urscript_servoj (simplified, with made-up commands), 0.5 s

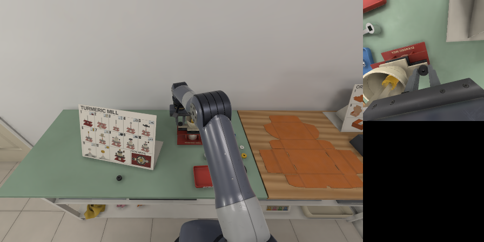R joints -22 64 45 0 71 -166, 639 234 132, 0 0 -100, -15 99 0, 25. Torso joints 573. Base. Camera 22 163 781, 70 7 -71, 11 -99 0
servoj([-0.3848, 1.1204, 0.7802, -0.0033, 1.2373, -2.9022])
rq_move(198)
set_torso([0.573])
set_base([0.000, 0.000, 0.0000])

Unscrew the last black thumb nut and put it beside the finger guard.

servoj([-0.3831, 1.1205, 0.7802, 0.0050, 1.2362, -2.9067])
rq_move(163)
set_base([0.000, 0.000, -0.0001])
